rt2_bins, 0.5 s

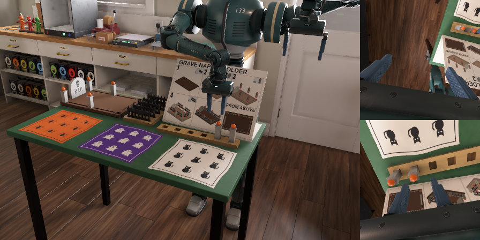R 479 98 139, -1 0 -100, 4 -100 0, 44. L 374 371 373, 0 0 -100, 0 -100 0, 110. Base. Camera 1599 457 634, -82 -38 -42, -43 90 2

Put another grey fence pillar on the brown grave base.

0 128 139 102 128 128 128 153 128 128 128 128 128 128 0 128 128 128
